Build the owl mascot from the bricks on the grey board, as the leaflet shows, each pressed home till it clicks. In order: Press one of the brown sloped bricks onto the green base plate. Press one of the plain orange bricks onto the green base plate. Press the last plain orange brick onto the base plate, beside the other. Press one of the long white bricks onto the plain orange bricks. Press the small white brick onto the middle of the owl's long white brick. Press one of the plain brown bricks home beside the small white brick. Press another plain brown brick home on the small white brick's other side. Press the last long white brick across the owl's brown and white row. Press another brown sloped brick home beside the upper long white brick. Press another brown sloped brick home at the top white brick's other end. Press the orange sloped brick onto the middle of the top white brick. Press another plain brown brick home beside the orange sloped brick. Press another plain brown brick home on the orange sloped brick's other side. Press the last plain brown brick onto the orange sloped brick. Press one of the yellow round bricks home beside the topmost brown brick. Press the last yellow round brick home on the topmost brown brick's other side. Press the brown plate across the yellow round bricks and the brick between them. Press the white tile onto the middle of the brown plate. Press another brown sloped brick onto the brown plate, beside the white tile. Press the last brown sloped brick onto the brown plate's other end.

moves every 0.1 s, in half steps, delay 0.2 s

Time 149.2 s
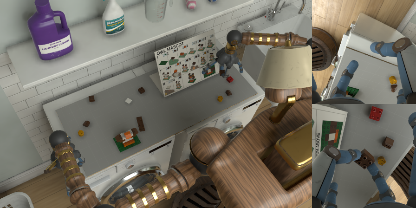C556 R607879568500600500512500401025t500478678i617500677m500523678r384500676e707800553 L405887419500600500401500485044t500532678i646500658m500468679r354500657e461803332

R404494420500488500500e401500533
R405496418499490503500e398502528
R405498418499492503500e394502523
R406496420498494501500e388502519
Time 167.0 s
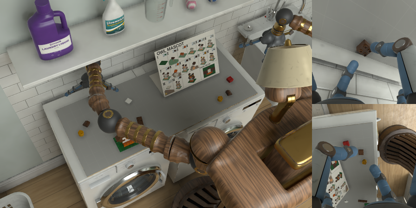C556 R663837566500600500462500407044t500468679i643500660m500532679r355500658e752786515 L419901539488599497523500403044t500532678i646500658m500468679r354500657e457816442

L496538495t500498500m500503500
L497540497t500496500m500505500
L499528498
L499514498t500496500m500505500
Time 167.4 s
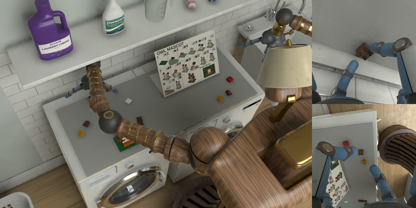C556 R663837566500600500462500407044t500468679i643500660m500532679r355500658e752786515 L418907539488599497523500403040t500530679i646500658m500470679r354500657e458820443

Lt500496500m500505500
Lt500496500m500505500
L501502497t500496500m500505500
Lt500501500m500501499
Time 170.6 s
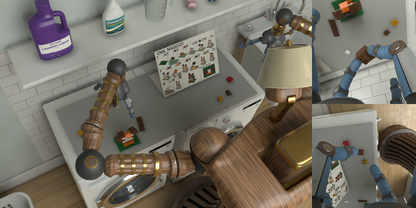C556 R663837566500600500462500407044t500468679i643500660m500532679r355500658e752786515 L458834481490599508439500421025t500523678i615500677m500479678r384500677e446782375

hold
hold
R501498497 L501502496
R501494497e500488500 Le500498500
R501488497e500480500 L499502498e498494501
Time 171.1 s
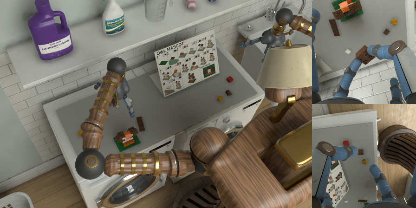C556 R663837565500600500462500407044t500468679i643500660m500532679r355500658e752786515 L458834482490599507439500421025t500523678i615500677m500479678r384500677e446782375

R499480498e498476501 Le498490501
R499476498e499474503 Le498488501
R501470497e499470503 L501502497e498486501
R501466497e500464500 L501502497e497482499
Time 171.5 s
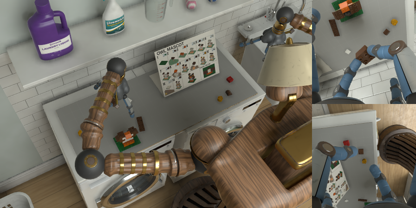C556 R663833565500600500462500407044t500468679i643500660m500532679r355500658e752782515 L458834482490599507439500421025t500523678i615500677m500479678r384500677e446780375

R501466497e498464501 Le497486499
R501462497e499462503 Le498486501
R499458498e499460503 Le498484501
R499458498e499460503 Le498482501
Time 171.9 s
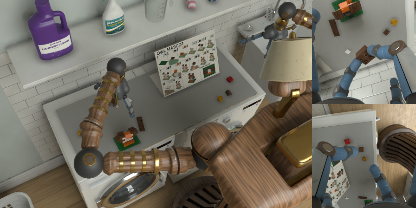C556 R663825565500600500462500407044t500468679i643500660m500532679r355500658e752774515 L458834482490599507439500421025t500523678i615500677m500479678r384500677e446777375

R501460497e499460503 Le498482501
R501462497e500458500 Le498480501
R501466497e500460500 Le498482501
R501470497e500464500 L501500497e497480499
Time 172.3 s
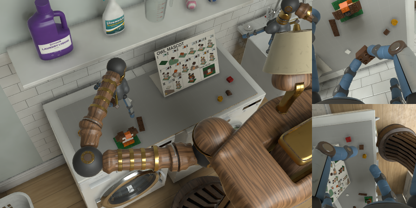C556 R663816566500600500462500407044t500468679i643500660m500532679r355500658e752765515 L458834482490599507439500421025t500523678i615500677m500479678r384500677e445773375

R501474497e501468502 Le500482500
R501478497e499476503
R501484497e498480501 L501500497e500490500
R501490497e498488501 Le501492502
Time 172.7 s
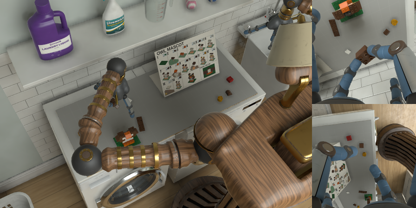C556 R663809565500600500462500407044t500468679i643500660m500532679r355500658e752758515 L458834482490599507439500421025t500523678i615500677m500479678r384500677e445770374

hold
hold
hold
L509526490500506500500
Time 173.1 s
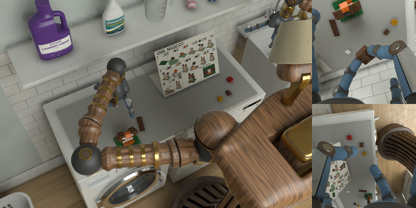C556 R663808565500600500462500407044t500468679i643500660m500532679r355500658e752757515 L458834482490599507439500421025t500523678i615500677m500479678r384500677e445769374

L521556480500512500500
L532588470500522500500t500477486m500529482
L538608462500532500500e509554465
L542618461502538499500e513554464
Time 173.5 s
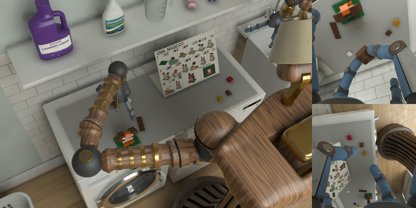C556 R663808566500600500462500407044t500468679i643500660m500532679r355500658e752757515 L461842479491599508434500425025t500523678i615500677m500479678r384500677e446776371

L542616463502538499500
L539606466500532500500
R499500498 L532588470501524502500
L521566480500514500500
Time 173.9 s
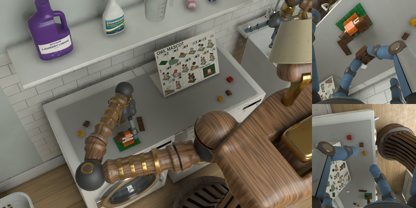C556 R663808565500600500462500407044t500468679i643500660m500532679r355500658e752757515 L470867471493599510416500446025t500523678i615500677m500478678r384500677e449788363

L509546489
L503524495500500500500
hold
hold
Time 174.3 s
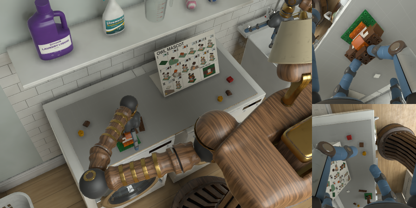C556 R663807565500600500462500407044t500468679i643500660m500532679r355500658e752757515 L473880468494599511411500454025t500523678i615500677m500478678r384500677e450794361

L501504502497498505500
L501508504496498508500
L501508502
L500508500499500503500
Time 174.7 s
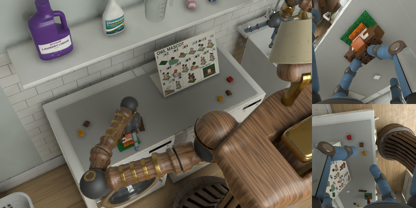C556 R663807565500600500462500407044t500468679i643500660m500532679r355500658e752757515 L473881468492599509412497453025t500523678i615500677m500478678r384500677e450794364

L501508497
L501510497
L501514497
L501518497
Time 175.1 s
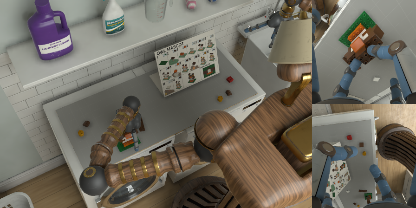C556 R663807565500600500462500407044t500468679i643500660m500532679r355500658e752757515 L473882469490599509412495453025t500523678i615500677m500478678r384500677e450795365

hold
hold
L499512498
hold
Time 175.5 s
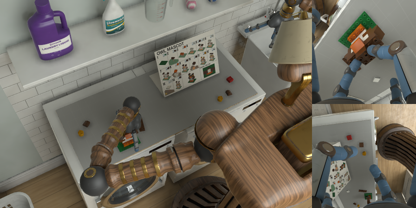C556 R663808565500600500462500407044t500468679i643500660m500532679r355500658e752757515 L473883469490599509412495453025t500523677i615500677m500479677r384500677e450795365

Lt500483490m500522488
L501506497t500494497m500508497
L501500497t500501500m500499500
L499500498t500501500
L499500498t500501500m500499500
L501496497t500502500m500498500
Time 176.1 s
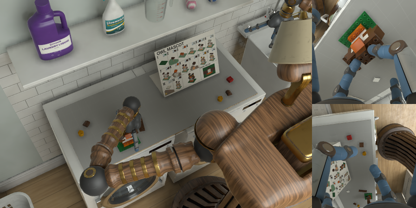C556 R663808566500600500462500407044t500468679i643500660m500532679r355500658e752757515 L473883469490599508412495453029t500525678i615500677m500477678r384500677e450795365

L501490497t500505500i506500497m500494500r494500497
L497470499t500506500i517500491m500493500r483500491
L486454503i520500488r481500489
L448464513496496495500t500502501i516500490r484500490e491462510
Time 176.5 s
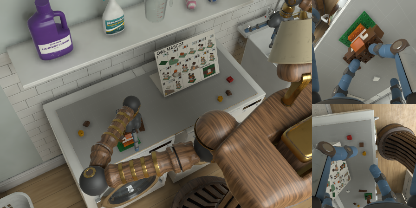C556 R663807565500600500462500407044t500468679i643500660m500532679r355500658e752757515 L473880469490599509412495453038t500529678i621500674m500472678r378500675e449793365

L408488522495490491500i515500489r487500490
L387518523495474491500i511500492m500499501r489500491
L381538517496460495500i508500494r491500493
L380542515497456497500i504500497
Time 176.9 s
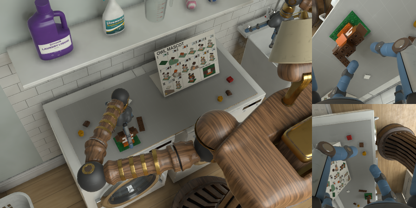C556 R663808565500600500462500407044t500468679i643500660m500532679r355500658e752756515 L456876473494600504417498445043t500531679i642500661m500469678r359500662e448789368

L383540516499458498500e498522537
L384542518499460498500e497520541
L384546518500462500500e498524549
L386550517500464500500e499526555
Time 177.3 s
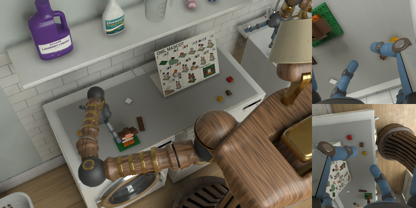C556 R663807565500600500462500407044t500468679i643500660m500532679r355500658e752756515 L430885477498600501438499421044t500531679i646500658m500468679r354500658e448795375

L389552514500464500500e501528561
L400550510500466500500e503524560
L415542510501470502500
L437530508501478504500
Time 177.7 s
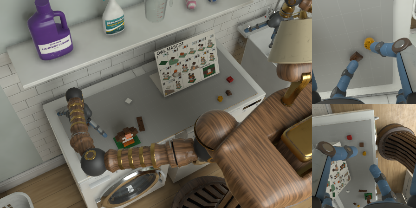C556 R663807565500600500462500407044t500468679i643500660m500532679r355500658e752757515 L407896481501600499461500408044t500531679i646500658m500468679r354500658e448801389

L459522503501486504500
L481512500
L496504499501498502500
hold
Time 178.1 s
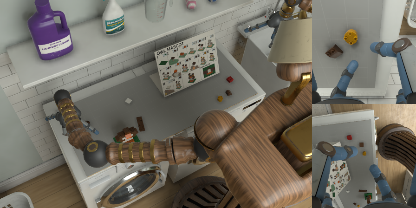C556 R663807565500600500462500407044t500468679i643500660m500532679r355500658e752757515 L397901482501600500472500404044t500531679i646500658m500468679r354500658e449804396

hold
hold
hold
L527500491
L549500483500502500500
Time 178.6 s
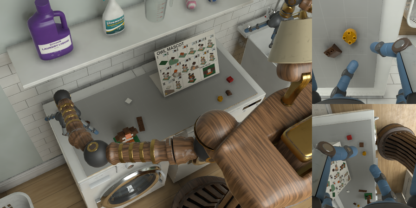C556 R663807565500600500462500407044t500468679i643500660m500532679r355500658e752757515 L396901482500600500472500404044t500531679i646500658m500468679r354500658e449804396

L553500482
L542500486500502500500
L525502492
hold
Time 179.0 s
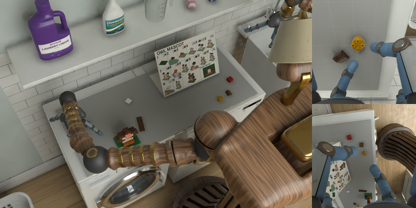C556 R663807565500600500462500407044t500468679i643500660m500532679r355500658e752757515 L405901479500600500471500404044t500531679i646500658m500468679r354500658e449804387

hold
hold
L501520497e501502508
L499538498t500497500m500504500
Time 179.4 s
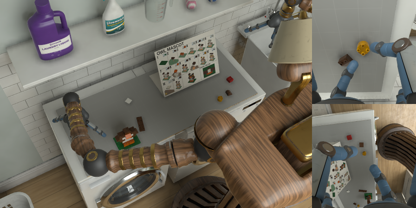C556 R663808566500600500462500407044t500468679i643500660m500532679r355500658e752757515 L407901479500600500471500404044t500531679i646500658m500468679r354500658e449805387

L500540500t500495500m500506500
L502528499t500495500
L502516499t500495500m500506500
Lt500495500m500506500
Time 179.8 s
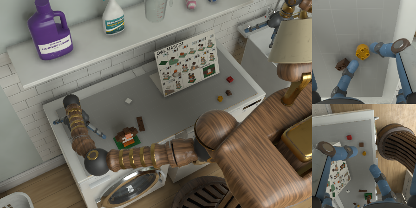C556 R663807565500600500462500407044t500468679i643500660m500532679r355500658e752756515 L407908479500600500471500404037t500528679i646500658m500472679r354500658e450808389

Lt500495500m500506500
L501500497t500499500m500502499
Lt500491495i498500502m500514492r502500501
Lt500483489i495500505m500527483r505500504
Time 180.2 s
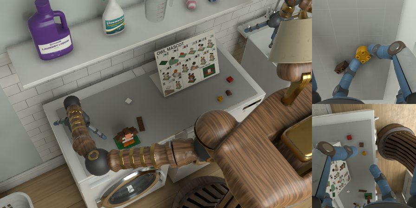C556 R663807565500600500462500407044t500468679i643500660m500532679r355500658e752756515 L407909479500600500471500404028t500524680i646500658m500476680r354500658e450808389

Lt500476485i493500506m500534477r508500506
L501496497i492500507r508500506
L501474497i492500506r508500506
L501448497i492500506r508500506
